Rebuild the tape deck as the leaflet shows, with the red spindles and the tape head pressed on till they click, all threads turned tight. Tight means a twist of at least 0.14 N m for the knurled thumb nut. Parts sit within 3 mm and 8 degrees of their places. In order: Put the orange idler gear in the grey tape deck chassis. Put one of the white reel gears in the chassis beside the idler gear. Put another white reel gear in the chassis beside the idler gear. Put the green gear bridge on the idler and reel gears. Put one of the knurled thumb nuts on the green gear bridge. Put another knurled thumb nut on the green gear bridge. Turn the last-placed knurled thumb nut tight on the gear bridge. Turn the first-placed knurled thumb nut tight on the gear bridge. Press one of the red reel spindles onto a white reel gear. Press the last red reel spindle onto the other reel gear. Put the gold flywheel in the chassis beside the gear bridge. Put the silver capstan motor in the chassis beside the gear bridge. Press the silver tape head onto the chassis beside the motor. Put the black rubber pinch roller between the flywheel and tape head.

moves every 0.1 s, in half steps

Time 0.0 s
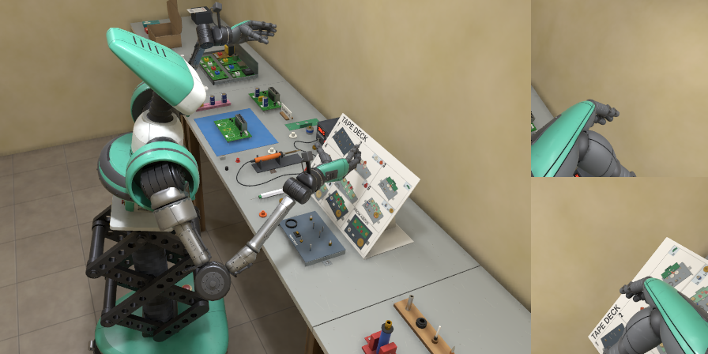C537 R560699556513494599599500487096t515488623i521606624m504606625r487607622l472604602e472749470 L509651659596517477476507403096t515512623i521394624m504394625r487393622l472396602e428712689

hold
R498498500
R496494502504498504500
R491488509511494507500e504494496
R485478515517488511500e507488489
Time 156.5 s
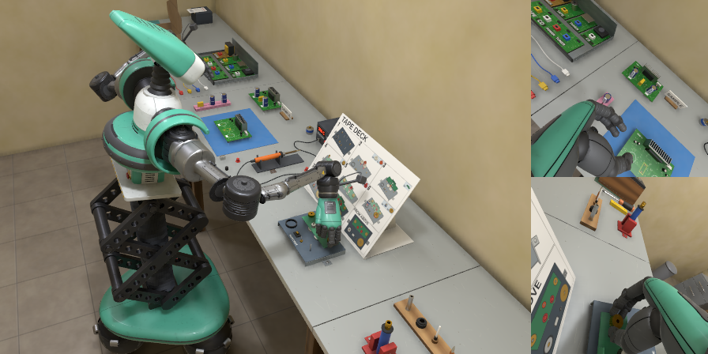C537 R559762524501600501491501400013t513529624i524556625m507559625r490543556l478542551e491702498 L447723731559560447478449417031t515476624i524430625m506430625r490460566l479461560e347723700

R496500498496586502500
R498500498498540502500
R498500498500510502500t506515496
hold
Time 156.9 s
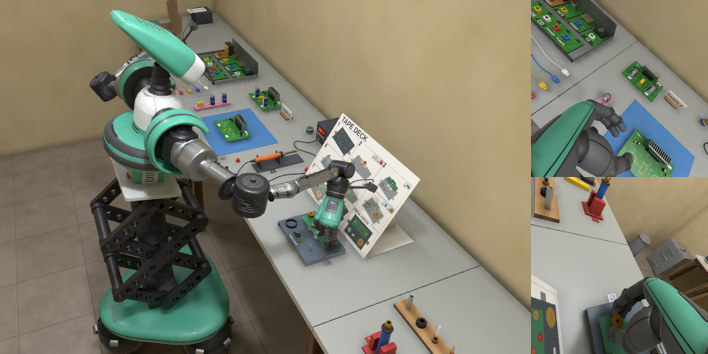C537 R559762523500600500464500407013t513529624i524556625m507559625r490543556l478542551e496703503 L447723731559560447478449417031t515476624i524430625m506430625r490460566l479461560e347723700

Rt506513497i498496499
R500498500t502506499i499498500m500497499
R500496504t499500500i500500499m500501500
R500496504500468500500t499499500i501501500
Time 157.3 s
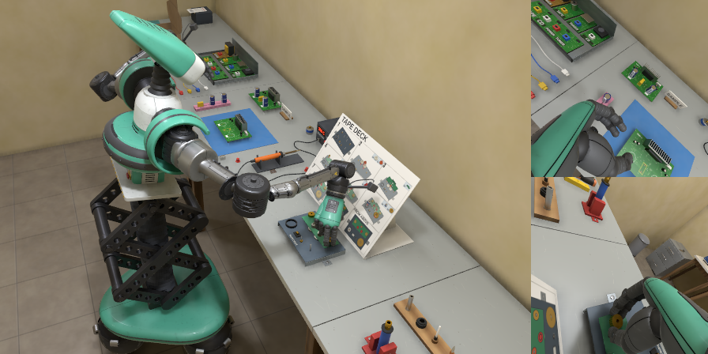C537 R559762524500600500465500406016t513528624i524557625m507561626r490543556l478542551e497703503 L447723731559560447478449417031t515476624i524430625m506430625r490460566l479461560e347723700

R500496504502422500500t500498500m500501500
R498498502502392500500t500497500i500502500m500501500
R498500500500384500500t500496499i500503499m500503499
R500504500500384500500t501497500i500510499m500507499r500498504l500498504
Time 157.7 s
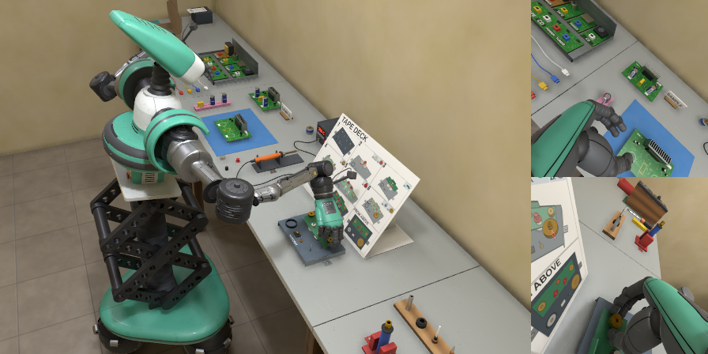C537 R559762524500600500538500407022t513525624i525560625m507563625r490543556l478542551e486701494 L447723731559560447478449417031t515476624i524430625m506430625r490460566l479461560e347723700

R500504502500384500500t502499500i499509500r500499504l500499503
R500502502502416500500t502501501m499504501r500498507l501498506
R498502500500460500500i499502501l501500503
Rr500500504l500500503
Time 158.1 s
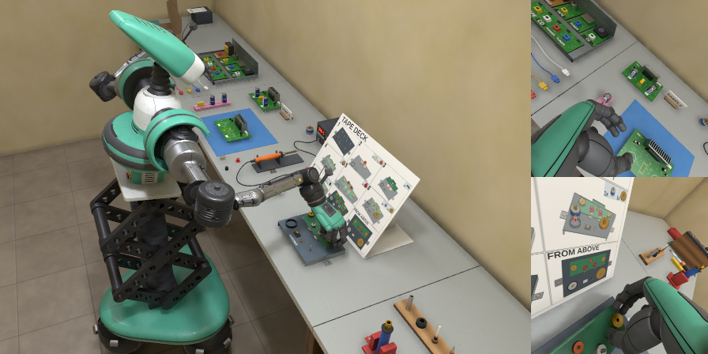C537 R559762524500600500577500436028t516526624i524569625m506569625r490540562l478540556e474697487 L447723731559560447478449417031t515476624i524430625m506430625r490460566l479461560e347723700

Rr500500502l500500502
R500502498t499501500i500499500m500498500r500500503l501499503
Rt500505500i500495500m500494500l501499502
hold
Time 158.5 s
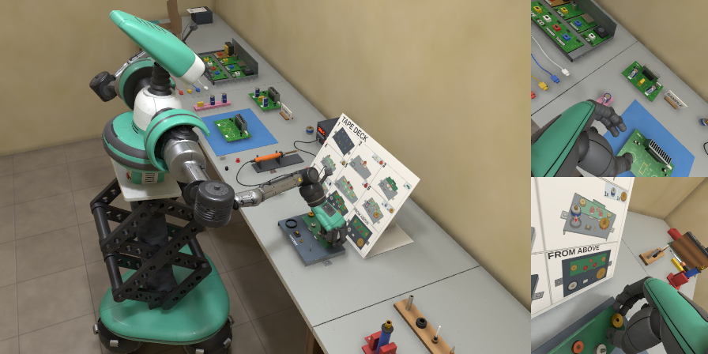C537 R559762524500600500577500436023t515527625i524566625m506565626r490540566l479539559e474697487 L447723731559560447478449417031t515476624i524430625m506430625r490460566l479461560e347723700

Rt500505500i500495500m500494500
Rt500505500i500495500m500494500
Rt500505500i500495500m500494500
Rt500501499i500495500m500499499
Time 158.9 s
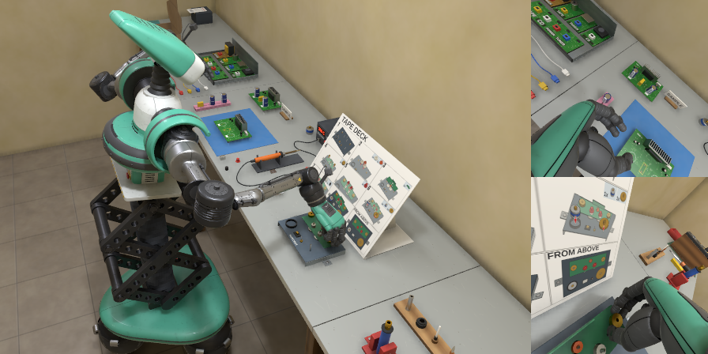C537 R559762524500600499577500436016t515530625i524561626m506561626r490540566l479539559e474697487 L447723731559560447478449417031t515476624i524430625m506430625r490460566l479461560e347723700

hold
Rt500512496i499496498m500494497r500500499
Rt502524492i498491496m500488495r500500497l500500498
Rt503534487i497486494m499484493l501500497
R502502498m499484493r500500497
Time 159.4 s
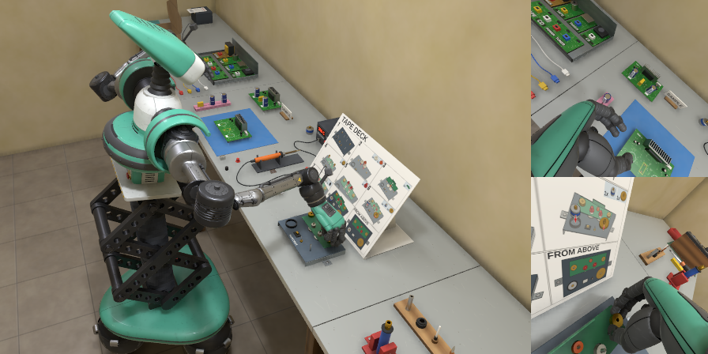C537 R559762524500600499577500436013t515531624i523559625m506560625r490540564l479539558e474697487 L447723731559560447478449417031t515476624i524430625m506430625r490460566l479461560e347723700

R504502498r500500497l501501497
R504502496500534500500
R503502494500578500500r500500497l500500498
R501502494500610500500t505532486r500501497l500500498
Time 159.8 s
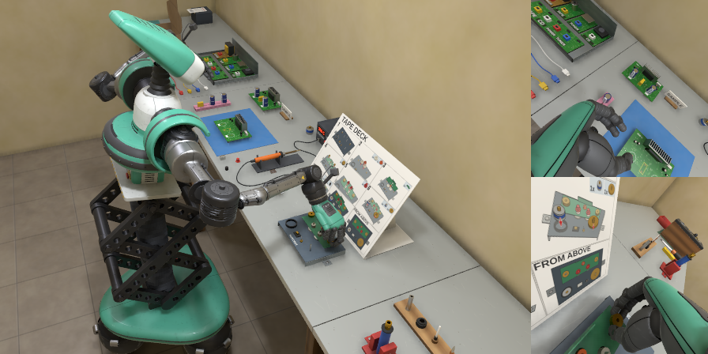C537 R559762524500600500567500425012t514531624i523558625m506560626r490540561l479540555e479699490 L447723731559560447478449417031t515476624i524430625m506430625r490460566l479461560e347723700

R501502494498618500500e581516555
R499502494498620500500t510533486r500501497l500501498
R497500494498618500500
R493500495498588500500
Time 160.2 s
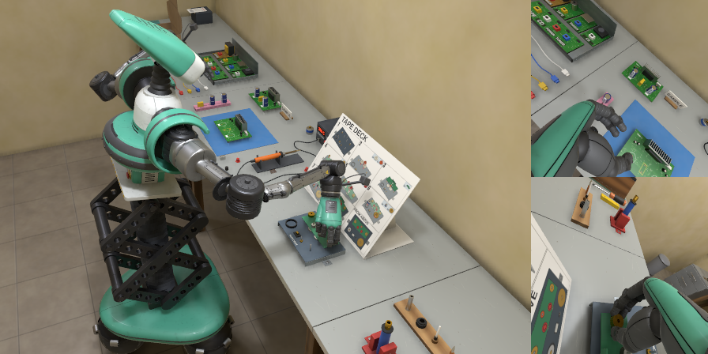C537 R559762524501600501482501402012t509531624i523556624m506560626r490541557l478540552e494702501 L447723731559560447478449417031t515476624i524430625m506430625r490460566l479461560e347722700

R494502497498542502500t513533486i498490496m499483492r500501499l500501499
hold
R496500496500504500500
Rt515533486r499501499
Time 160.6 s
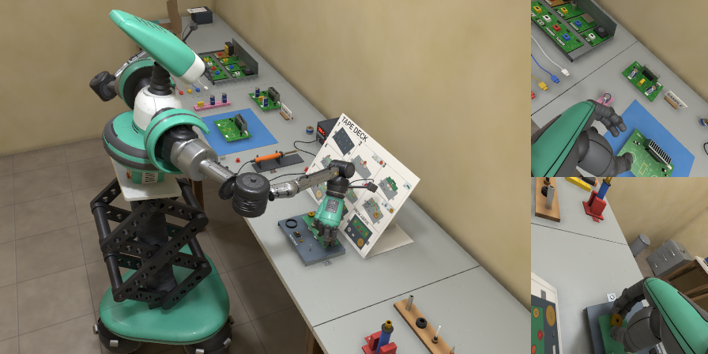C537 R558762524500600500464500407012t510531624i524558625m507558625r490542557l478541551e496703503 L447723731559560447478449417031t515476624i524430625m506430625r490460566l479461560e347722700

Ri498487494m498485492
Rt512531487i498488495m499487493
R502498498t506514496i499495498m500494497
R504496502500500500500t499500500i499500500m501501500r501500500
